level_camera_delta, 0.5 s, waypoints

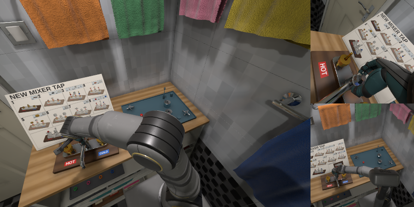R -342 520 298, 1 100 -1, -71 1 70, 35, tips 13 15 104, 20 62 105, 5 62 105. Base. Camera 623, 0 69 72, 100 0 0

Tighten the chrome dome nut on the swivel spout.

R500498502500390501499t500501500i500500500m500500500 B500500500
